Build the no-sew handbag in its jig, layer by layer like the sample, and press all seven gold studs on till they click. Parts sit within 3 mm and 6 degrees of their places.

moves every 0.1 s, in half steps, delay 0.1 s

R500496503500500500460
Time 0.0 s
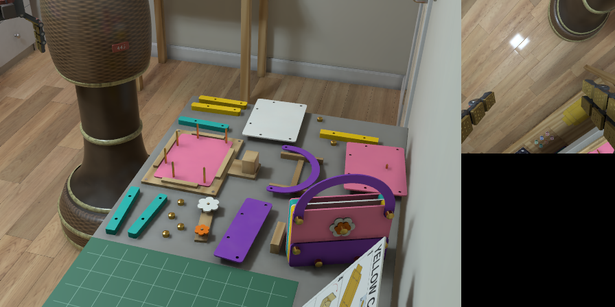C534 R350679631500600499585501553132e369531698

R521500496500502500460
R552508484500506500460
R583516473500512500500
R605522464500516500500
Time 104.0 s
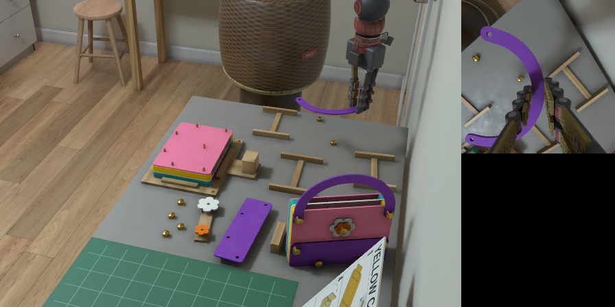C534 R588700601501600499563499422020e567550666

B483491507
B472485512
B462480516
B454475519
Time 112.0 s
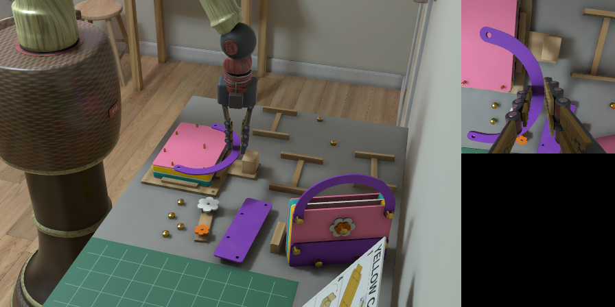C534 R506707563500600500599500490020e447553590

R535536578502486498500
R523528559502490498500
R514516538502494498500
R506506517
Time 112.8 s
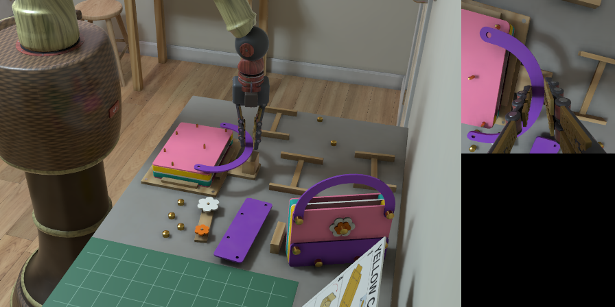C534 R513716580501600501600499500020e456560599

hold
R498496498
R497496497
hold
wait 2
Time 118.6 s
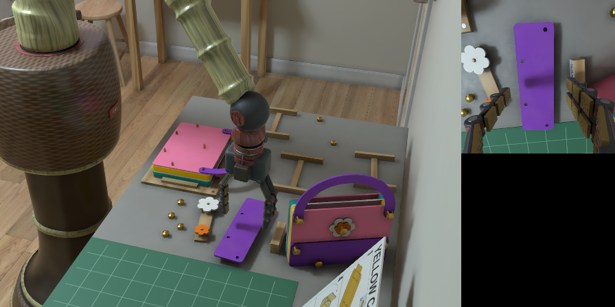C534 R509722512500600501593501463092e451580562

hold
R499498504
hold
R499496504
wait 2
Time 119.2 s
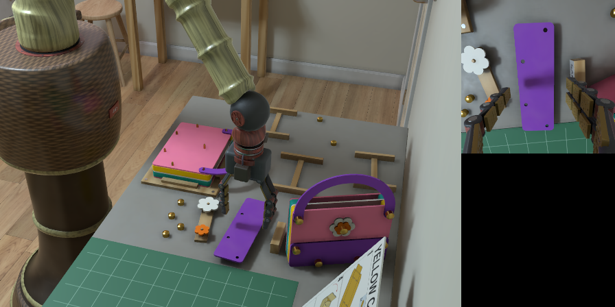C534 R509722512500600501593501463092e451581562

hold
R495516505
R493536506500502498500
R493542506
R498528502498500498500
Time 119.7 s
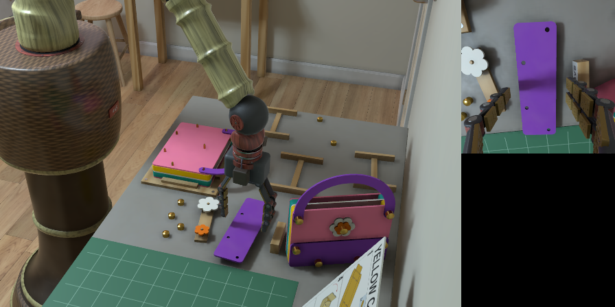C534 R508726513500600501593500462092e451583561

R498512502
hold
hold
hold
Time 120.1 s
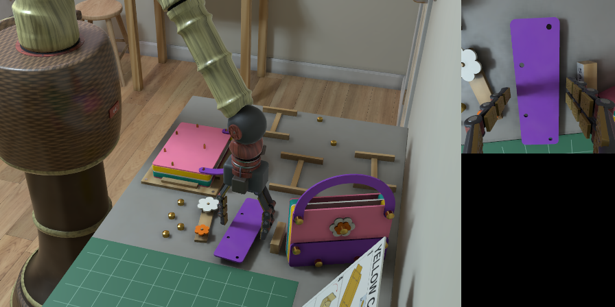C534 R508731513500600500593500462092e452586561

hold
R498498502500500500472
hold
R498496502
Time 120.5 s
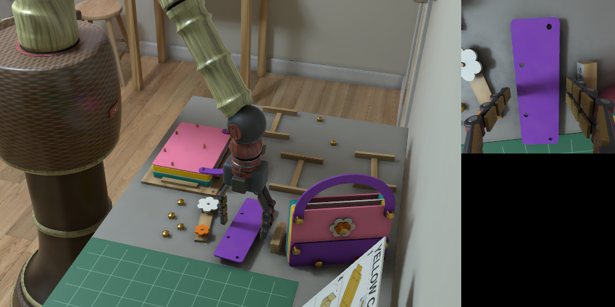C534 R508731513500600500593500462092e452586561

hold
hold
hold
hold
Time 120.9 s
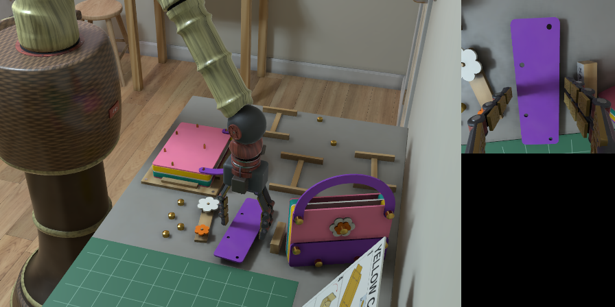C534 R508731513500600500593500462083e452586561

hold
hold
hold
R498496502500500500492
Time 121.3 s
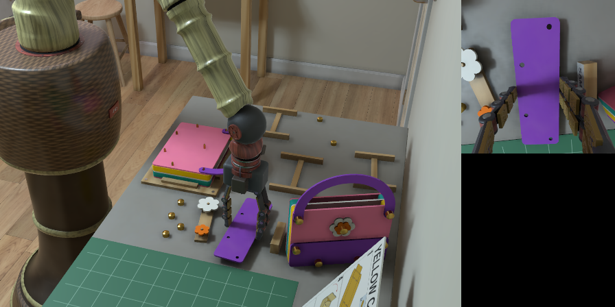C534 R508731513500600500593500462069e452586561

hold
R498482502
R497458507500500500504
R492434518
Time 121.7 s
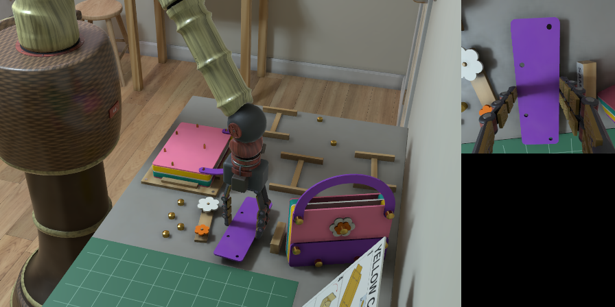C534 R508729513500600500593500462069e452585561

R480422539500498500500
R470426560
R461444578500496502500
R457464587
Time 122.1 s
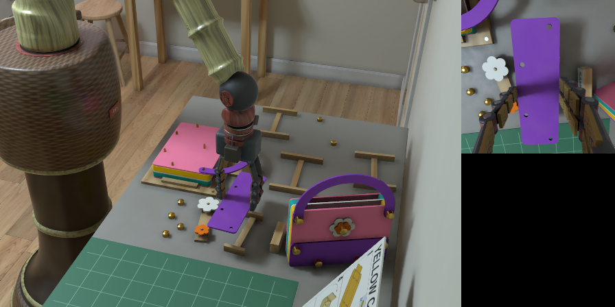C534 R504714522501600500593499463069e447570567

R456480591502498502500
R456488591502496502500
R454494592
R454498593500498500500
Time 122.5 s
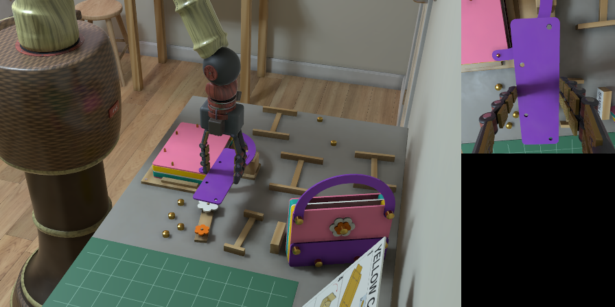C534 R494710541501600500594499466069e443558577

R452502594502496500500
R452504592502496502500
R454506592
R456510591500498500500
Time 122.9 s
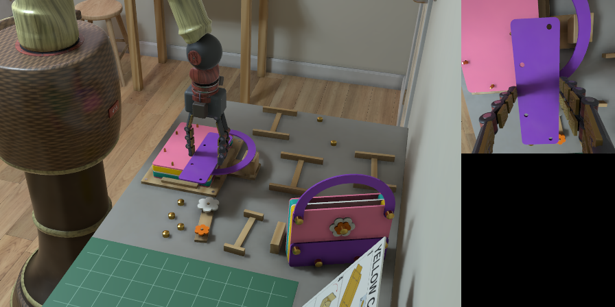C534 R484712562501600500595499468069e440551587

R454510590500496500500
R455510585
R459510578502498502500
R467508564
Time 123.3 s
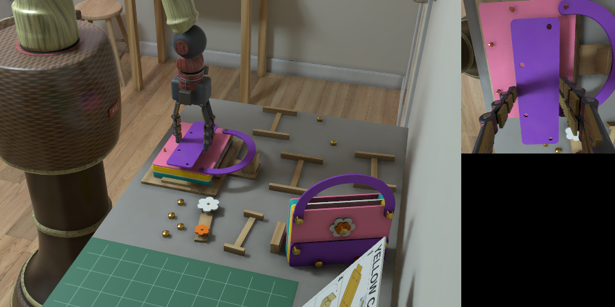C534 R475714581501600499595499470069e439548597

R475506546502498500500
R485502526
hold
R496498501
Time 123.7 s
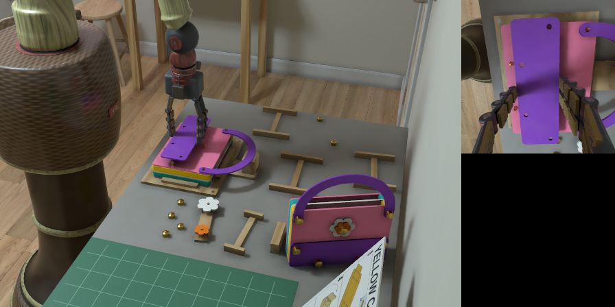C534 R471716590501600500596499471069e439548602

hold
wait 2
R498496498
R497498497
R497498497
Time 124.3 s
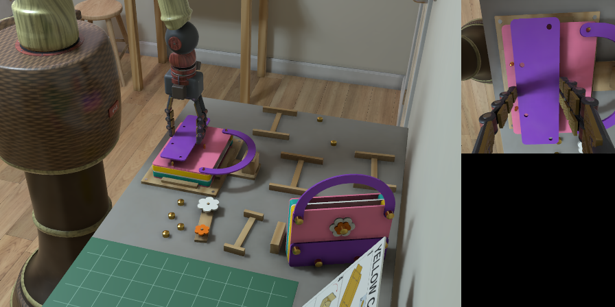C534 R471716590500600500596500471069e439548602

hold
hold
R480500504
R465504507500502500500
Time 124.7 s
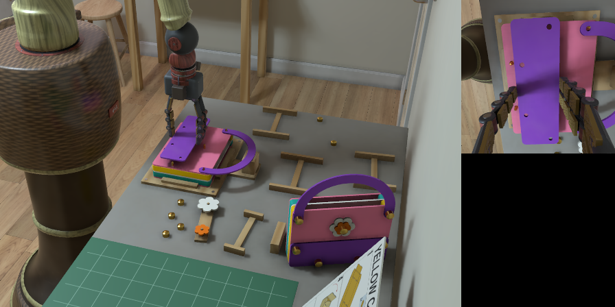C534 R471716589500600500596500471069e439548602

R468508505
R484508501
R494510501
R500508500
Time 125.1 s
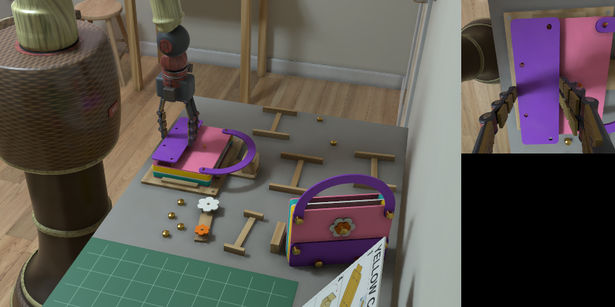C534 R465719590500600500595500470069e438549601

R500506500
R498506498
R496508499
R498506498
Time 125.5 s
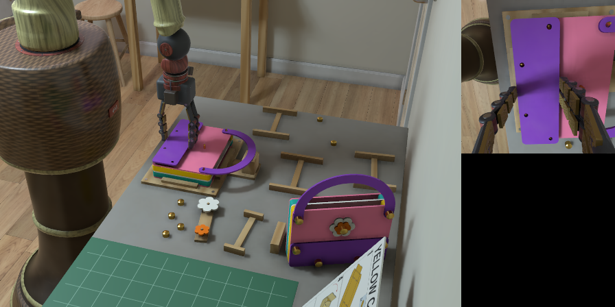C534 R465721591500600500596500470069e440550601

R498502498
hold
hold
R498498498500500500513
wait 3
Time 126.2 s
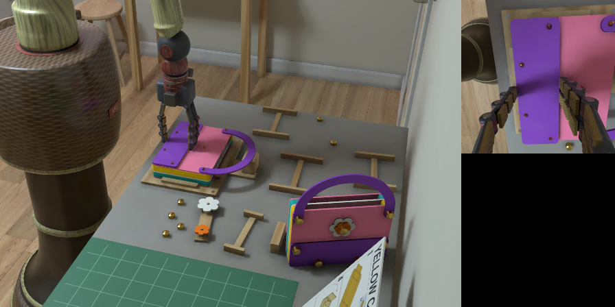C534 R465722591500600500596500470069e440552600

hold
hold
hold
hold
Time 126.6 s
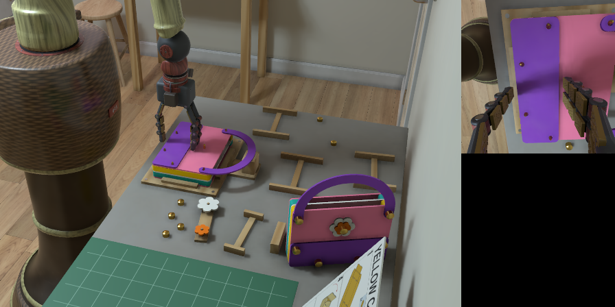C534 R465722590500600500595500470082e440552600

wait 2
R502478491500494500489
R508460478502484500500
R519454445502468498500
R527464417500454500500
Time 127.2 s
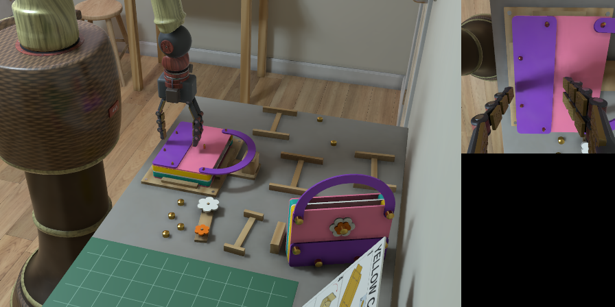C534 R467717587500600501598500479082e438548600

R536476400500444500500
R534486401500440500500
R535492403498438500500
R533496405498436498500
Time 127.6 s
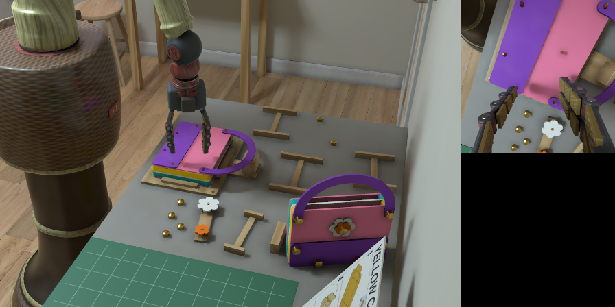C534 R475712566500600502598499521071e436548590

R535500403500434498500
R534506401500436498500
R535518405498442498500
R531528416498452498500
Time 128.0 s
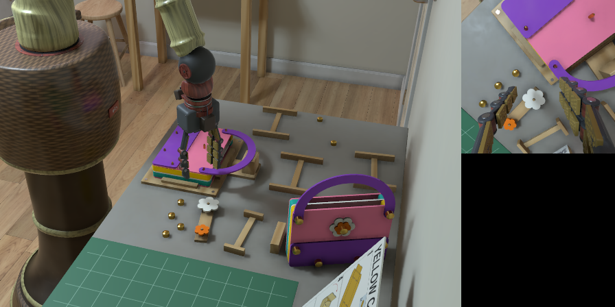C534 R482714544500600502577499564071e438554579

R519526447498468498500
R508520480498484498500
R500508500
hold
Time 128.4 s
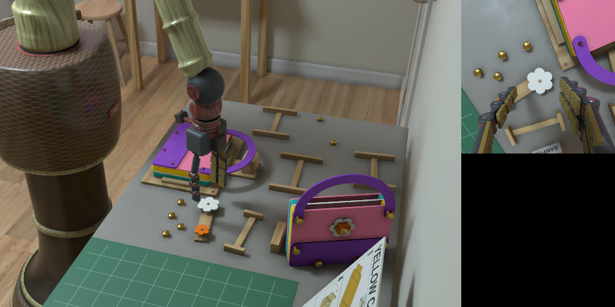C534 R486720534500600501562499578071e441563571

hold
hold
hold
R498498502
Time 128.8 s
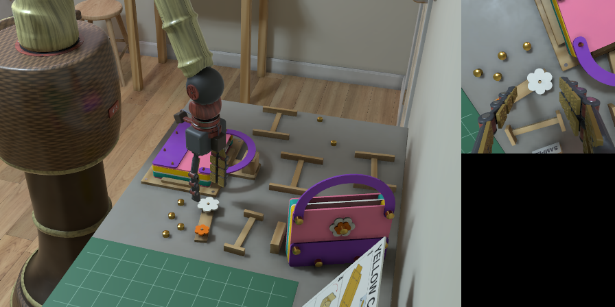C534 R486719534500600501562499578071e441563571

R499498504
R499496506
hold
hold
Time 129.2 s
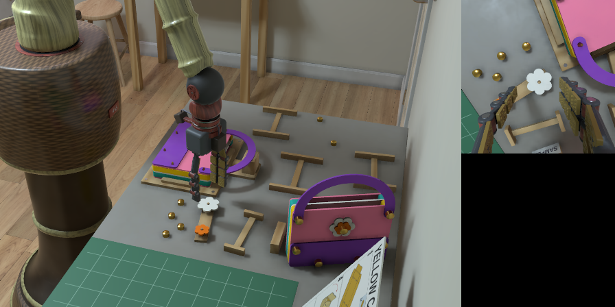C534 R486720534500600501562499578071e441563572

hold
R499514504498498500500
R501532504
R501540506500498500500
R500534502
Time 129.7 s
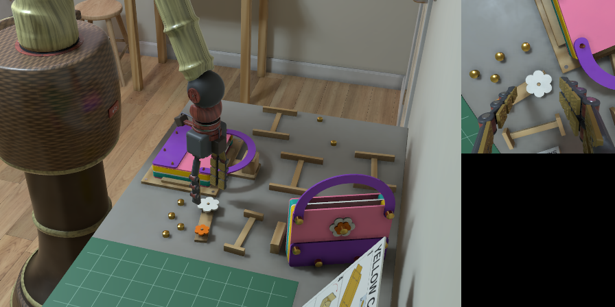C534 R486723535500600500561500579071e443566571

R497528503
R498518502
hold
R498498502
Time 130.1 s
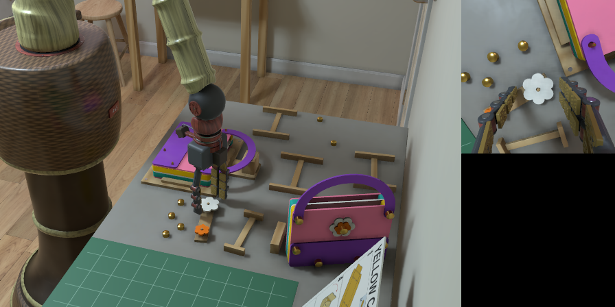C534 R487730535500600500561500579071e445571569

hold
hold
R498498502
R498498502500500500476
hold
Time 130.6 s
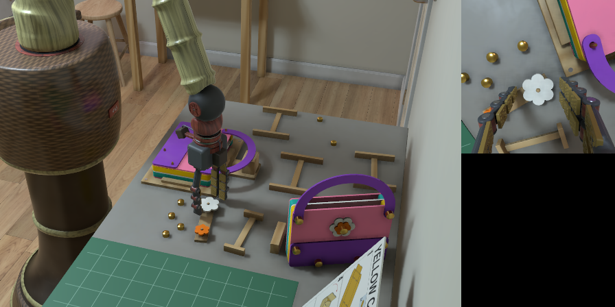C534 R487731535500600500561500579071e445571569

hold
hold
hold
hold
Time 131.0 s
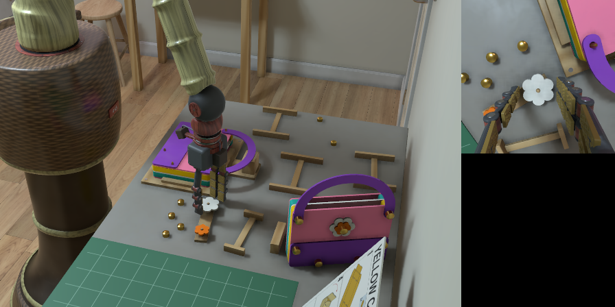C534 R487731535500600500561500579058e445571569

hold
R498496502
R498492502498500500496
R499472504
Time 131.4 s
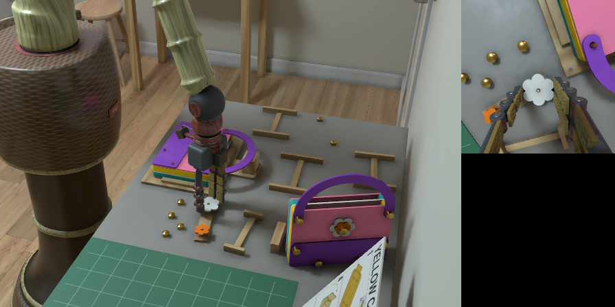C534 R487731535500600500561500579050e445571569

R498450509500502500500
R498432527500504500500
R494430550500506500500
R495444573500508500500
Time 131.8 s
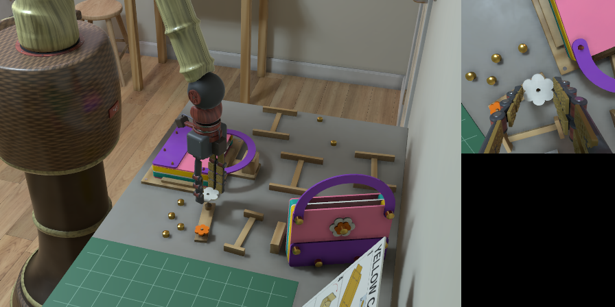C534 R486722537500600500562500578050e442564573

R494464589502508502500
R494480595502510502500
R494490595500510500500
R492498598500510500500
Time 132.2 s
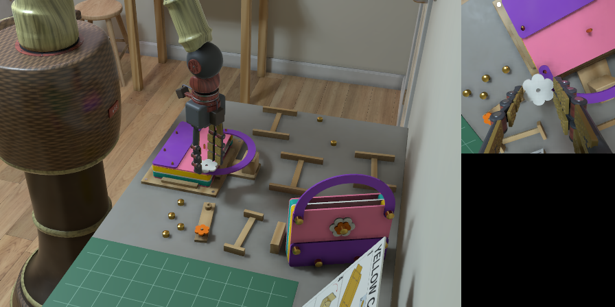C534 R485713555500600500567500574050e441554585

R490502596502508500500
R492502588502506500500
R492504577502506500500
R494504557
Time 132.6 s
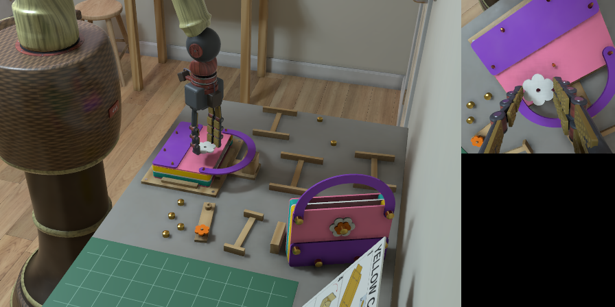C534 R484714576500600499572501570050e442551596

R495502536502502500500
R499498516
hold
R498498498
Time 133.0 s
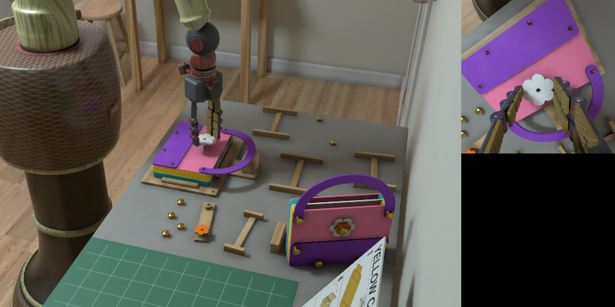C534 R484715585500600500573500568050e443550601

hold
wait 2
R498496498
R497496497
hold
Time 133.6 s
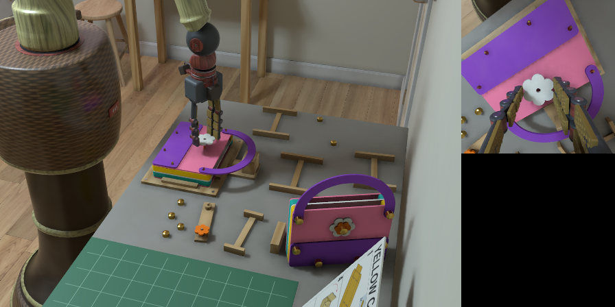C534 R484715585500600500573500568050e443550601

hold
hold
R496502501
R495506503
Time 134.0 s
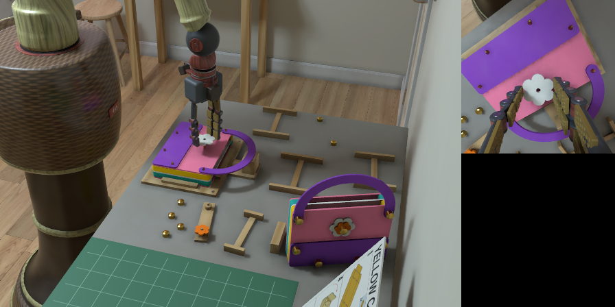C534 R484715584500600500573500568050e443550600

R497510503
R498510502
R498510500
R498508498
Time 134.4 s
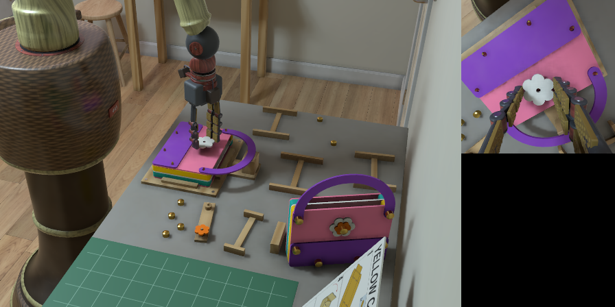C534 R483718585500600500573500568050e444552600

R498508498
R498506500
R498502500
hold
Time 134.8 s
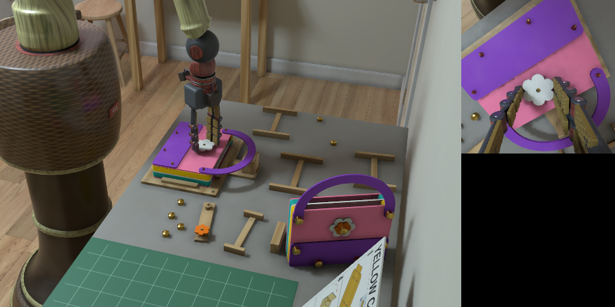C534 R483720585500600500573500568050e445554600

hold
R498504498
R500510498502502500500
hold
hold
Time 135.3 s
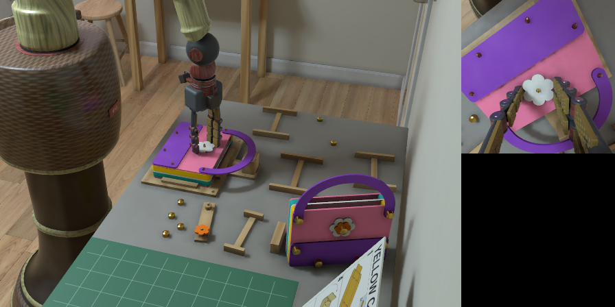C534 R483722585500600501574499568050e446555599

hold
R496498501500500500512
hold
hold
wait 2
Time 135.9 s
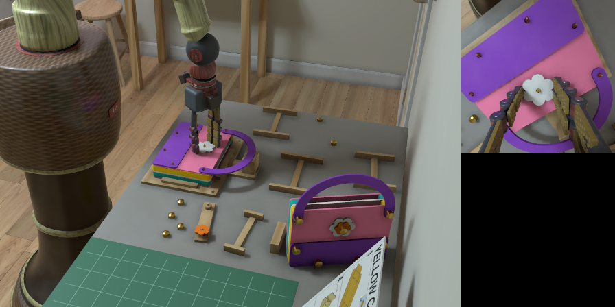C534 R483722585500600501574499568050e446555599

hold
hold
hold
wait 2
R498480492500498500490
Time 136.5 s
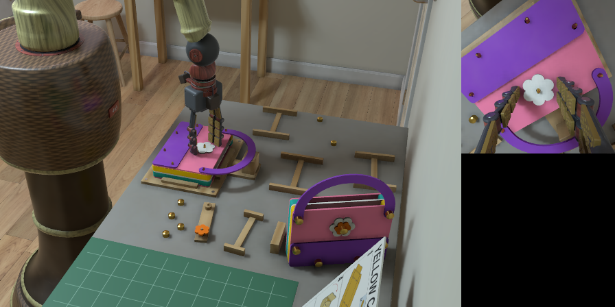C534 R483722585500600501574499568062e446555599

R497462478
R499460447500498498500
R497472417500496500500
R498484396500494500500
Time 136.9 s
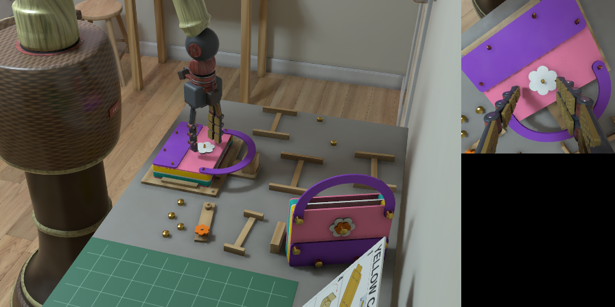C534 R483716580501600500573499569058e443552597

R500494392500492500500
R498500392498492500500
R498502392498492500500
R498504394498492500500
